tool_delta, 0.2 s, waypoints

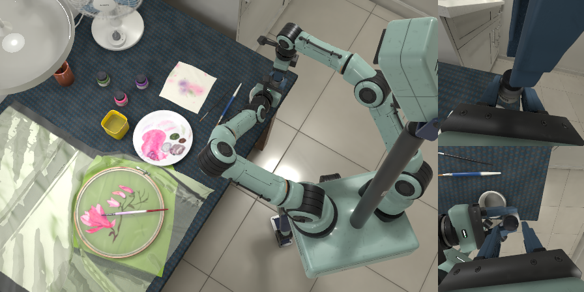R 241 1496 828, 0 100 0, 33 0 94, 45. L 240 1560 829, 44 41 80, 87 0 -49, 45. Camera 1661, 2 94 34, 100 -2 0

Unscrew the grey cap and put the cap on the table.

R500500517500500503500 L500500500500500500490
